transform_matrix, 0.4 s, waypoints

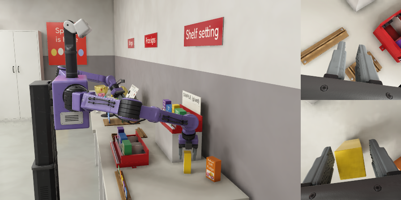R 615 -271 84, 9 29 -95, 96 -29 0, 61. L 401 432 249, 49 -50 -71, -71 -70 0, 20. Base. Camera 104 -1560 628, 23 96 -18, 97 -24 0
right matrix: 0.275 0.957 0.088 0.615 0.913 -0.289 0.289 -0.271 0.302 0.001 -0.953 0.084; gripper: 0.061
left matrix: 0.501 -0.712 0.492 0.401 -0.506 -0.703 -0.500 0.432 0.702 0.001 -0.712 0.249; gripper: 0.020
base: 0.000 0.000 0.000

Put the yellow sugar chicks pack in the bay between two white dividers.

right matrix: 0.275 0.957 0.089 0.615 0.913 -0.289 0.289 -0.272 0.302 0.001 -0.953 0.084; gripper: 0.051
left matrix: 0.493 -0.721 0.486 0.402 -0.516 -0.693 -0.503 0.431 0.700 -0.003 -0.714 0.249
